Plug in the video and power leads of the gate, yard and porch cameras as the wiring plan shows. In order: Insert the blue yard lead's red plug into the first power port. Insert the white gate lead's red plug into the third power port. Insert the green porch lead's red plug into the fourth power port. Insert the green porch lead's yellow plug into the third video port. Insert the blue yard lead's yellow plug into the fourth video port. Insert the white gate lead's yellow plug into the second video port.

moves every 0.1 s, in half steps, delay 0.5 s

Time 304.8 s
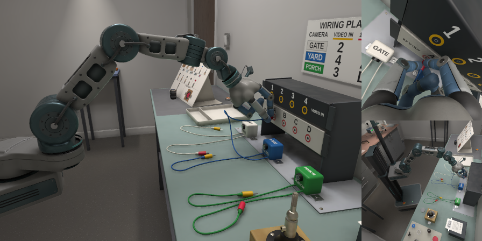C520 R569570446566575502503500400007t500489657i518500658m500515660r524500598e459507423

R512502502
R514502503
R514502503
Rt500498501i500500499m500482491
R510502502t500496502m500483491
Rt500495503i501500499
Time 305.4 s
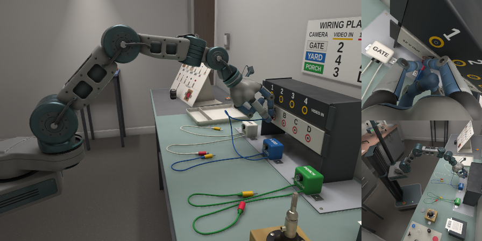C520 R570570446566575502503500400007t500489657i518500658m500515661r524500598e460508424

Rt500499501m500486493
Rt500504499i501500501m500487493
Rt500510496
hold
Rt500491499m500507500
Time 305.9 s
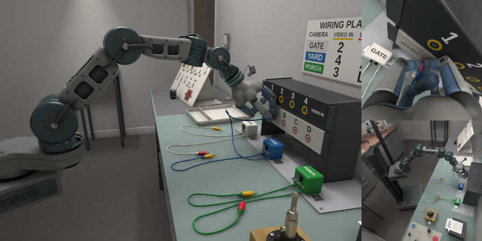C520 R572570446566575502503500400008t500485659i517500657m500512659r524500598e461509424

Rt500490498i502500501m500507500
Rt500490498i504500502m500507500
Rt500493500i506500503m500508500
R502502502t500498501i508500503m500504500
Rt500501502i509500504m500501500
Ri511500504
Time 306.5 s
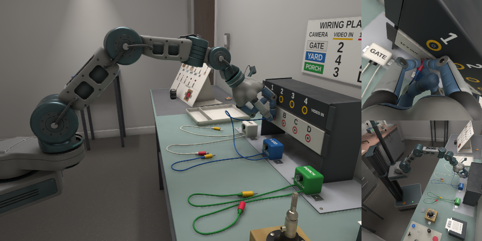C520 R572570446566575502503500400013t500481659i516500657m500513658r524500598e461509424

Ri512500505m500498500
Ri513500505
Ri514500505
Ri515500505
hold
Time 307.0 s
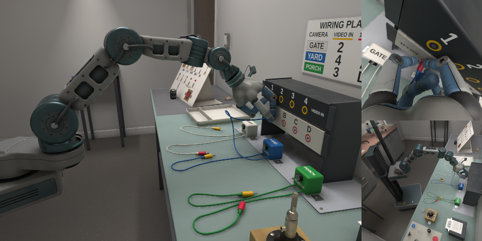C520 R572570446566575502503500400027t500474659i516500657m500520658r524500598e461509424

Ri516500504
R504502503500498500500
R492504501500492490500
R480504498502486480500
R476506498503482474500i510500504
R480508496502484476500i499500501
R488508498503490486500t500502499i490500498m500501500
Rt500504499i489500497
Rt500504499i491500497
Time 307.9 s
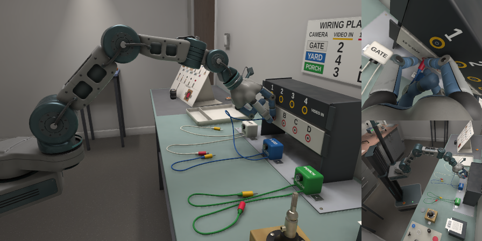C520 R570571446571570505508500400025t500475660i527500660m500518658r524500598e457506421

R500500500500500500500t500503499i493500497
Ri491500495
Ri490500494
Ri490500494
Rt500511499i503500498m500493500
